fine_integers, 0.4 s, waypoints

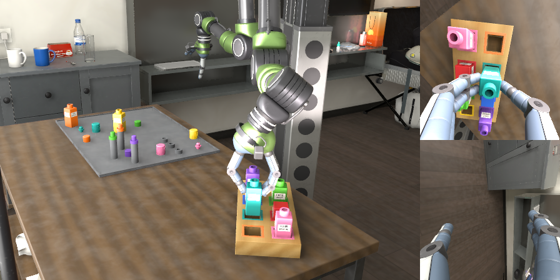R 225 -539 121, 26 -58 -77, 31 -71 63, 126, tips 0 -75 146, 12 74 147, -12 74 147. L 209 726 106, -4 1 -100, 98 -19 -4, 29, tips 0 23 145, 12 -23 147, -12 -23 146. Base. Camera 430 1627 574, -12 -92 -36, -99 12 2
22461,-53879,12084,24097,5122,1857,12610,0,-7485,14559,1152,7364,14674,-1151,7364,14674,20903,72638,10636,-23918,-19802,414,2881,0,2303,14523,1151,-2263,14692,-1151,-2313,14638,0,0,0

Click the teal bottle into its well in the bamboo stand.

22467,-53884,12083,24106,5123,1856,12610,0,-7483,14560,1151,7360,14675,-1152,7360,14675,20911,72575,8996,-23834,-19908,435,1358,0,1304,14224,1151,-1163,14391,-1152,-1418,14370,-8,0,0
